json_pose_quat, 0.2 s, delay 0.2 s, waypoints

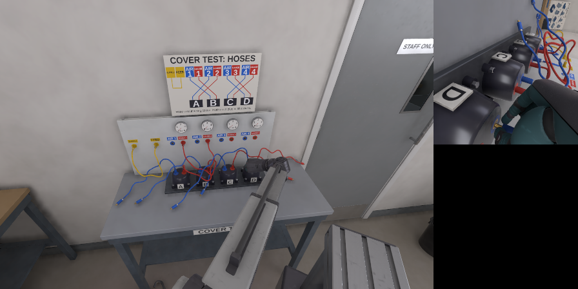R 182 -755 947, 41 -74 -53, 83 54 -11, 0, tips 18 43 120, 15 69 122, 7 33 71, -8 28 63, -19 28 72. Base. Head -64 35. Camera -10 89 1696, 35 -74 -58, -90 -43 0
{"arm": {"position": [0.182, -0.755, 0.947], "rotation": [0.401, 0.395, 0.781, -0.271], "gripper": 0.000, "thumb": [0.018, 0.043, 0.120], "index": [0.015, 0.069, 0.122], "middle": [0.007, 0.033, 0.071], "ring": [-0.008, 0.028, 0.063], "little": [-0.019, 0.028, 0.072]}, "base": [0.000, 0.000, 0.000], "head": [-1.123, 0.615]}

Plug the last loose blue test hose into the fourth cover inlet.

{"arm": {"position": [0.182, -0.756, 0.949], "rotation": [0.401, 0.398, 0.781, -0.267], "gripper": 0.001, "thumb": [0.018, 0.044, 0.120], "index": [0.015, 0.066, 0.121], "middle": [0.007, 0.032, 0.071], "little": [-0.018, 0.028, 0.072]}, "head": [-1.119, 0.616]}
